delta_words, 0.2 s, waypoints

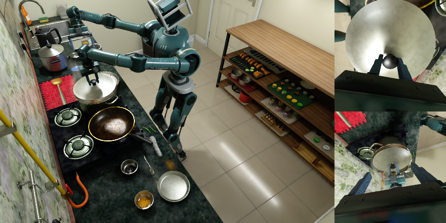R -516 718 1226, 21 83 -52, 92 1 39, 110. L -446 847 1056, 0 100 0, -87 0 -50, 39. Base. Camera 1992, 0 72 69, 100 0 0

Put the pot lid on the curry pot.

R right 1 near 1 L down 11 away 1 tipaway 0 close 9 B500500500
